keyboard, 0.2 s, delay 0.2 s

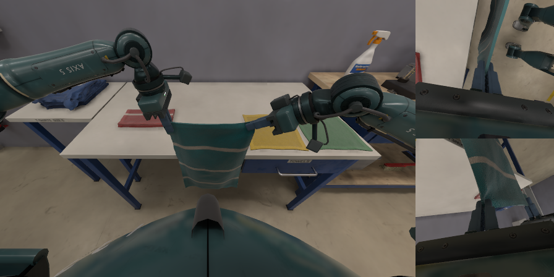R 128 263 310, -63 67 39, -62 -13 -77, 4. L -116 278 319, 14 99 0, 2 0 -100, 3. Base. Head 0 46. Camera 1307, 0 72 70, 100 0 0

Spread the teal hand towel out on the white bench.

R> f16 z2 L> f17 x3
